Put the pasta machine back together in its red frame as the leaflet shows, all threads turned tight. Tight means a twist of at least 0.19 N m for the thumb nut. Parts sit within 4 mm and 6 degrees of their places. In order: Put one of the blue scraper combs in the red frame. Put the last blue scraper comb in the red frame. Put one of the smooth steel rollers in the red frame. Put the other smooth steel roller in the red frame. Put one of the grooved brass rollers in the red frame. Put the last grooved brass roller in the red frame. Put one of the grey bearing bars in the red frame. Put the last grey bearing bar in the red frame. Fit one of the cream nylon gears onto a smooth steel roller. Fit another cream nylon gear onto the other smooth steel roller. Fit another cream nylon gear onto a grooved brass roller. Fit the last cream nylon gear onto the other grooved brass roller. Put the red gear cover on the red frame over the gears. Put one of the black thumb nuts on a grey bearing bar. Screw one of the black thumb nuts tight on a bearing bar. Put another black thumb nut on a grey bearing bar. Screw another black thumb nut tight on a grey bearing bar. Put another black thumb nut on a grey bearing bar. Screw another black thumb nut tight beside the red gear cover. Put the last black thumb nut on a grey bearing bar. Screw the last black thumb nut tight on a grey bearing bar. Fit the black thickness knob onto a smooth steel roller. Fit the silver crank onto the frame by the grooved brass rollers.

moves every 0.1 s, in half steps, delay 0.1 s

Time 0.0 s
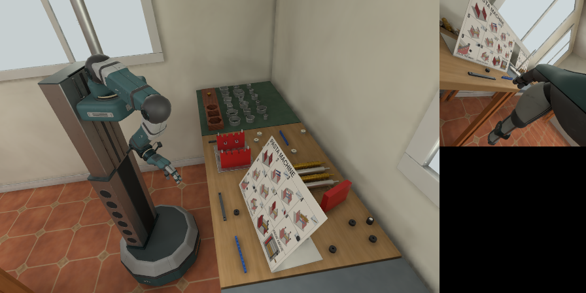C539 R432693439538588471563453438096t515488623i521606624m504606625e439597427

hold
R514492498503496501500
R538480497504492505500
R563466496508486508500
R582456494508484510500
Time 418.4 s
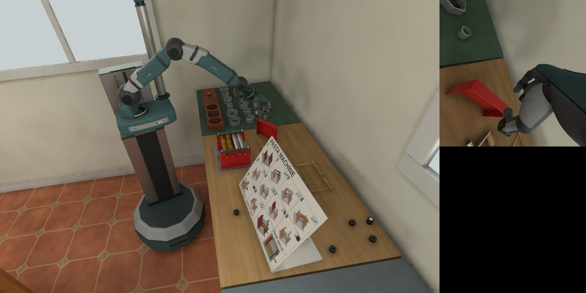C539 R551678536519592467587500549023t516521607i517573608m506544574e443580533

R517510506480476500500
R513508505482480500500
R510506503486484499500
R504504502492490501500
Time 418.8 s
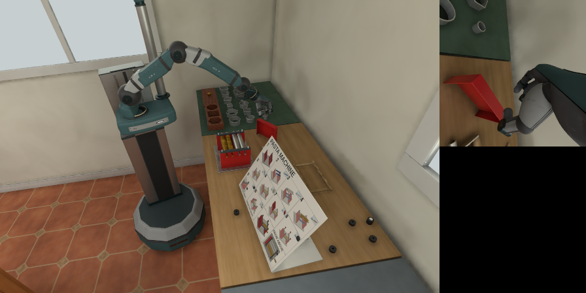C539 R554680537526587457577508563023t516521607i517573608m506544574e446583535

hold
hold
R498524496502504500500
R497546490504506500500
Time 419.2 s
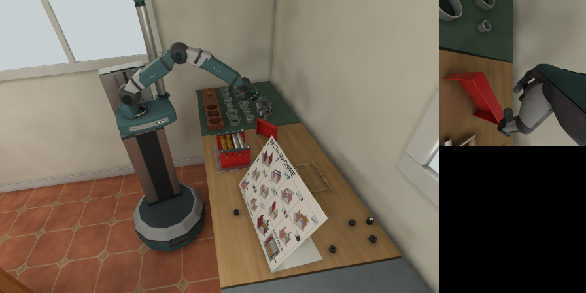C539 R555680537527585455574511566023t516521607i517573608m506544574e447584535

R497550490
R497538494
R496528496500500500500
R496524498
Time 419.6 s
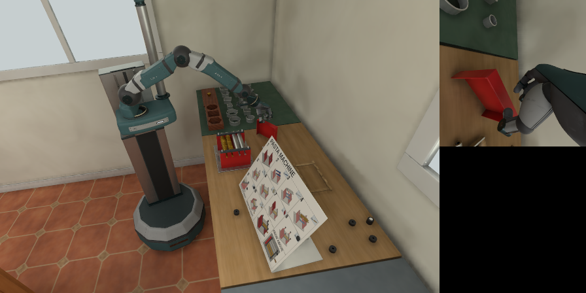C539 R554690536526586456576510564023t516521607i517573608m506544574e450589534

hold
R500504500
hold
hold
Rt501505500i501495500
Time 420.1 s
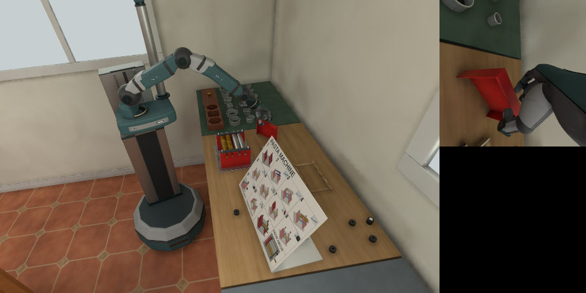C539 R554693536526586456576510564023t516521607i517573608m506544574e450590534

hold
Ri500495500
Ri500495500
Rt500501500i500495500
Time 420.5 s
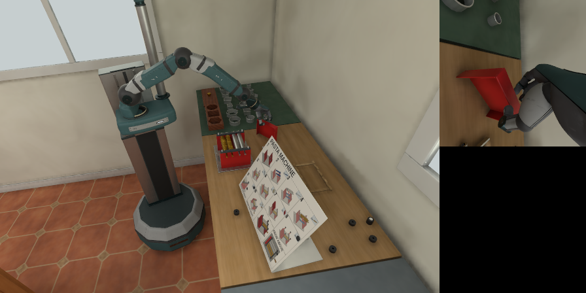C539 R554693536526586456576510564015t517525607i517568608m506544574e450590534

Rt500497500i501495500
Ri501495500
Rt499501499i500498499
Rt500505499i500497498m500500498
